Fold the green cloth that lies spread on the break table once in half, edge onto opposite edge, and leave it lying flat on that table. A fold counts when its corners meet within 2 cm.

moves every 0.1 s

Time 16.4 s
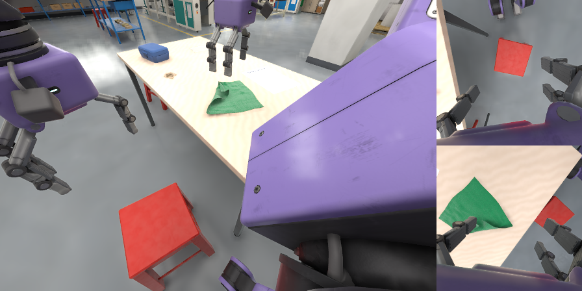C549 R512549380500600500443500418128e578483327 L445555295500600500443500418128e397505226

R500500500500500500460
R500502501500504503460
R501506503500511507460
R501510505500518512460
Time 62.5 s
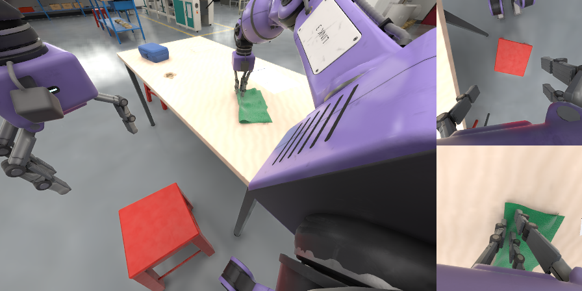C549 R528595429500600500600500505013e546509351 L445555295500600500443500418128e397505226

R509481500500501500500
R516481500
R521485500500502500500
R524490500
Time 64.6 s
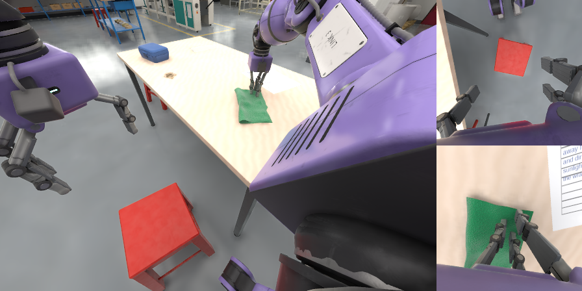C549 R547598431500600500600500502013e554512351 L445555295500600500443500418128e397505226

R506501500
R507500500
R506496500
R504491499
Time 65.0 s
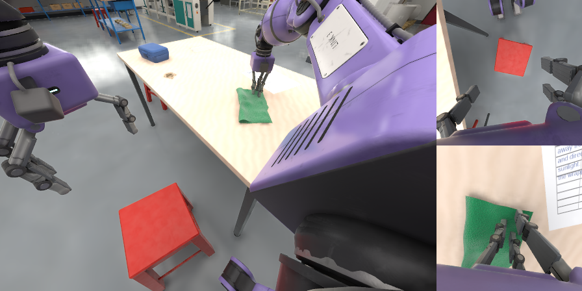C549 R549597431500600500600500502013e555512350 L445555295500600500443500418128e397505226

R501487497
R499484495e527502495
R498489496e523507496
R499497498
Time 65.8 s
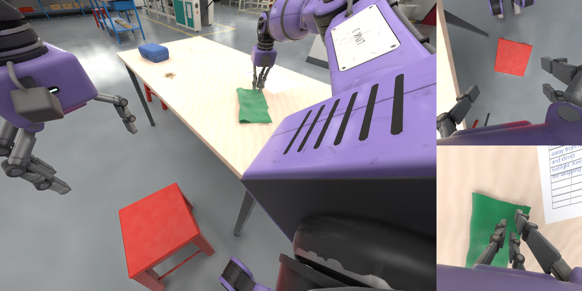C549 R549591430500600500600500502013e564512349 L445555295500600500443500418128e397505226

R500501492499500500539
R500501487e537529493
R502499487
R501498477
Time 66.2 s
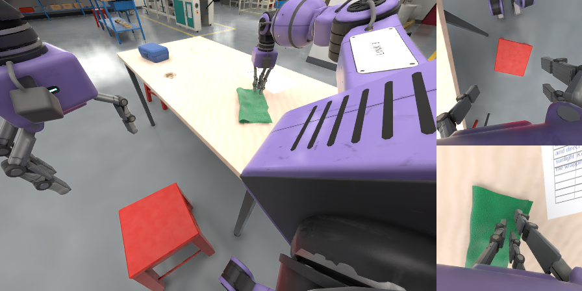C549 R549592426500600500600500502013e575521346 L445555295500600500443500418128e397505226

R501498465
R503497458500500501500
R503498455
R502499454
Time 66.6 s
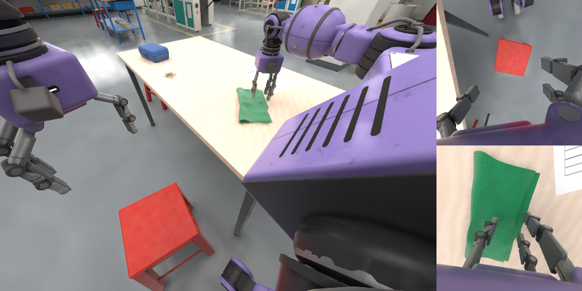C549 R550590409499600501600501502052e594529336 L445555295500600500443500418128e397505226

R500500453499499500500
R500502453
R501503454498499501500
R501505462
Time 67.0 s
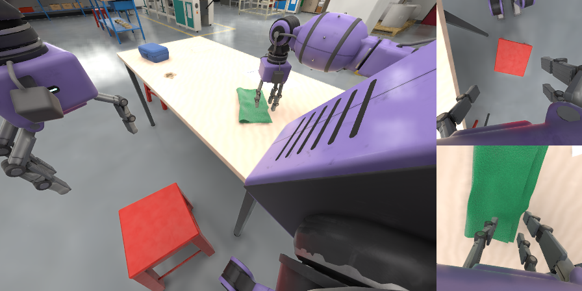C549 R550590389499600501600501503052e607534325 L445555295500600500443500418128e397505226

R500506472
R499505483
R499503493
hold
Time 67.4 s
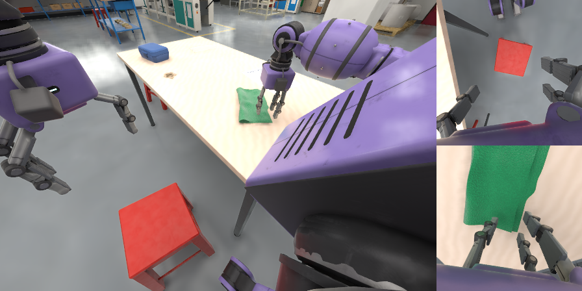C549 R550592381499600501600501503052e610536321 L445555295500600500443500418128e397505226

hold
R499507498
R498514497500499500500
R498514498
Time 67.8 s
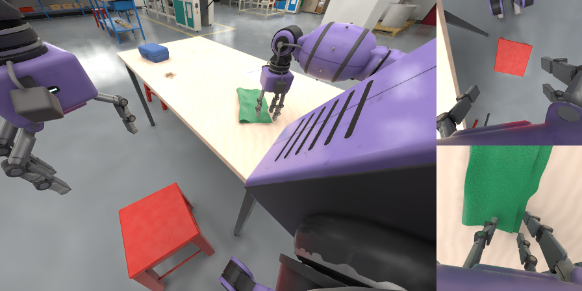C549 R550595380499600500600501504052e610537321 L445555295500600500443500418128e397505226

R499510500
R500507500
R501504500
hold
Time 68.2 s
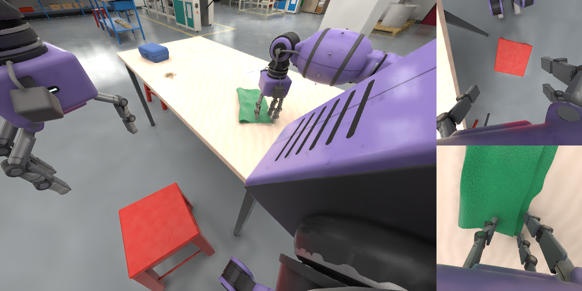C549 R550598380499600500600501504052e610538321 L445555295500600500443500418128e397505226

R500503500
R500503500499500500493
hold
R500502500500500500500
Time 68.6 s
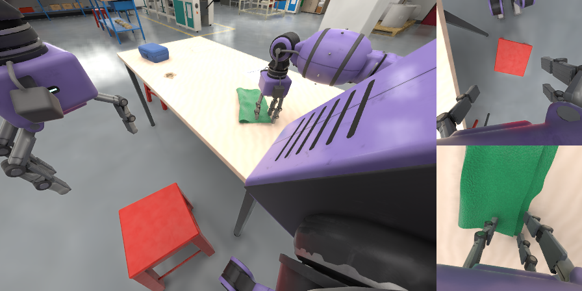C549 R550598380498600499600502504052e610538321 L445555295500600500443500418128e397505226

R500502500500500500504
hold
R501503500500500500490
R501503500500500500504
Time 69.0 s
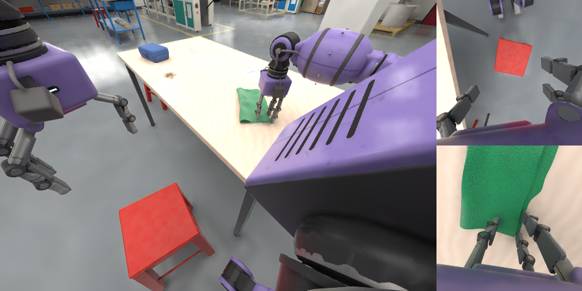C549 R550598380498600500600502504046e610538321 L445555295500600500443500418128e397505226

hold
hold
hold
R501503500500500500504
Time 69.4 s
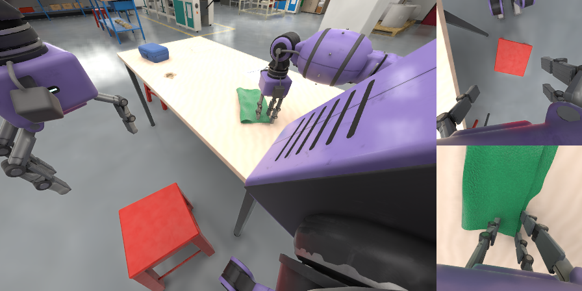C549 R550598380498600500600502504040e610538321 L445555295500600500443500418128e397505226

R502503500
R503502500499500500490
R504502500499500500490
R504502500500500500490
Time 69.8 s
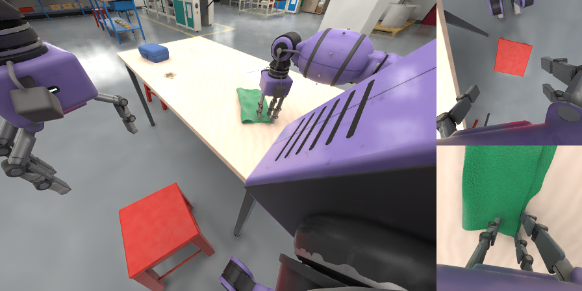C549 R550598380498600499600502504039e611538320 L445555295500600500443500418128e397505226

R504502500
hold
R502503501
hold
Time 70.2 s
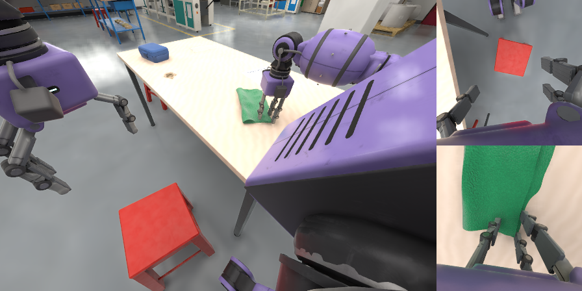C549 R551598380498600500600502504038e611538320 L445555295500600500443500418128e397505226

R501502500
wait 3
R501500500
R502497500
R502493500
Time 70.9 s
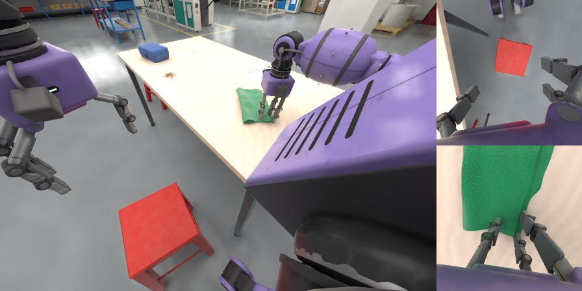C549 R552597380498600500600502504035e611538319 L445555295500600500443500418128e397505226

R502489500
R502487500
R501487500
R501492500
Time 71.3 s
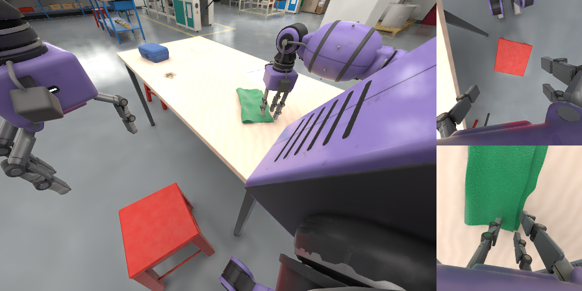C549 R553593380498600500600502504035e612537319 L445555295500600500443500418128e397505226

hold
hold
hold
R500491503500500500540
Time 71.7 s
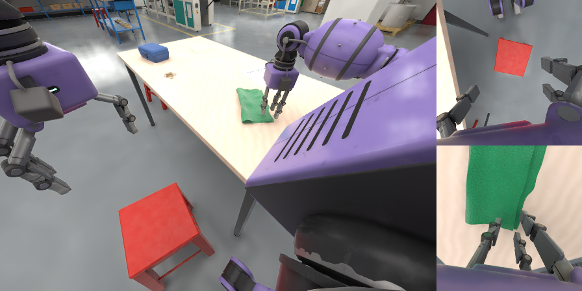C549 R553591380498600499600502504035e611537319 L445555295500600500443500418128e397505226

R500481507500500500540
R500474515500499500540
R500471523500499499540
R501472531500500499540
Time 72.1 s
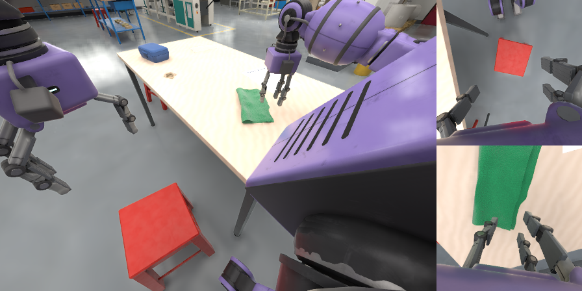C549 R553579388498600499600502505061e608533324 L445555295500600500443500418128e397505226

R502475537500500499540
R502480541501499499540
R501484542501499499540
R502488542501499499540
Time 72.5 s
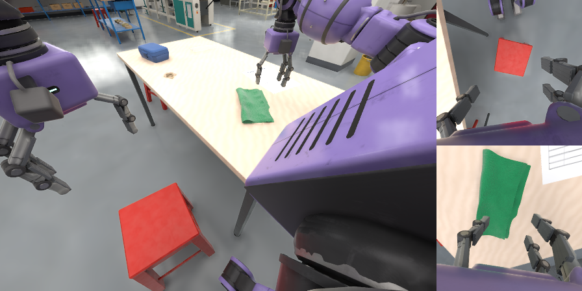C549 R554571406499600499600501506095e597526334 L445555295500600500443500418128e397505226

R502491541501499499540
R502493534501500499524
R502495524
R501498513
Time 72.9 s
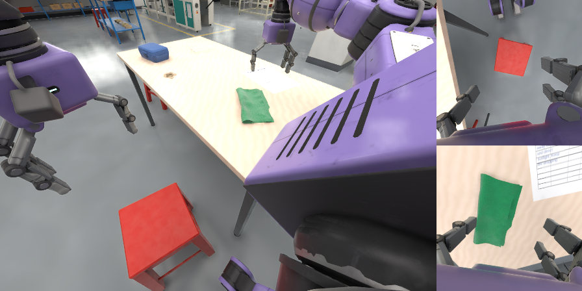C549 R555568418500600499600500506128e585520341 L445555295500600500443500418128e397505226

hold
hold
R501501500501500500500
hold
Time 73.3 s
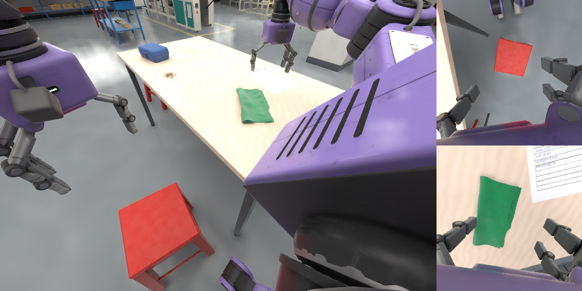C549 R555568420500600500600500506128e584519342 L445555295500600500443500418128e397505226

R500500500
hold
hold
hold
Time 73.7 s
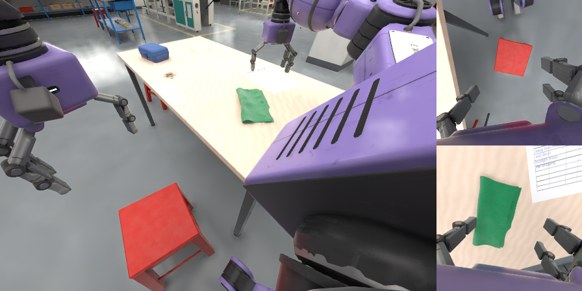C549 R555568420500600500600500506128e584519342 L445555295500600500443500418128e397505226

hold
hold
hold
hold
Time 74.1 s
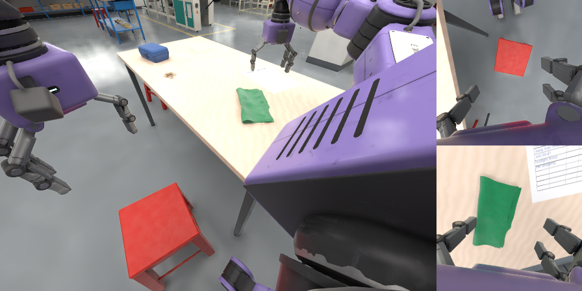C549 R555568420500600500600500506128e584519342 L445555295500600500443500418128e397505226

done
